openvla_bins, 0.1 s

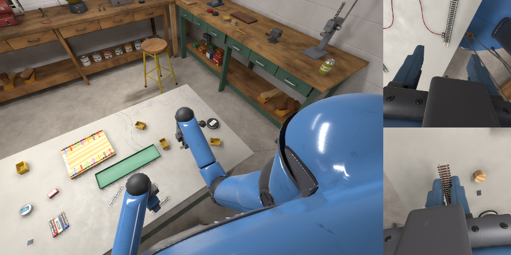R -29 88 865, 0 60 80, -53 -67 51, 15. L -172 320 726, 0 60 80, 70 57 -43, 69. Base. Camera 897, 0 -60 -80

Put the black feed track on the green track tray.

128 132 134 128 128 128 24 128 132 134 128 128 128 187 128 128 128
